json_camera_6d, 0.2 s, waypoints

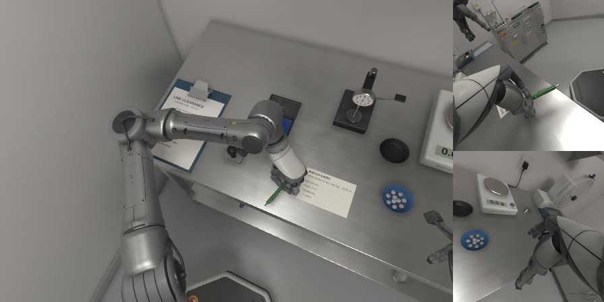R 482 196 587, 13 40 91, 93 -36 3, 104, tips 9 -10 133, 25 112 135, 7 113 135, -11 113 131. L 161 102 814, 1 51 86, -72 -59 36, 0, tips 18 -41 122, 19 -61 123, 7 -49 67, -11 -47 60. Camera 844, -13 -40 -91
{"right": {"position": [0.482, 0.196, 0.587], "rotation": [-0.336, -0.843, 0.420, 0.933, -0.359, 0.026], "gripper": 0.104, "thumb": [0.009, -0.010, 0.133], "index": [0.025, 0.112, 0.135], "middle": [0.007, 0.113, 0.135], "ring": [-0.011, 0.113, 0.131]}, "left": {"position": [0.161, 0.102, 0.814], "rotation": [-0.693, 0.621, -0.365, -0.721, -0.592, 0.360], "gripper": 0.000, "thumb": [0.018, -0.041, 0.122], "index": [0.019, -0.061, 0.123], "middle": [0.007, -0.049, 0.067], "ring": [-0.011, -0.047, 0.060]}}

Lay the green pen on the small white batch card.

{"right": {"position": [0.483, 0.195, 0.587], "rotation": [-0.337, -0.844, 0.418, 0.933, -0.359, 0.026], "gripper": 0.104, "thumb": [0.009, -0.010, 0.133], "index": [0.025, 0.112, 0.135], "middle": [0.007, 0.113, 0.135], "ring": [-0.011, 0.113, 0.131]}, "left": {"position": [0.184, 0.101, 0.809], "rotation": [-0.789, 0.529, -0.313, -0.614, -0.688, 0.387], "gripper": 0.000, "thumb": [0.018, -0.048, 0.120], "index": [0.020, -0.055, 0.120], "middle": [0.007, -0.049, 0.067], "ring": [-0.011, -0.047, 0.060]}}
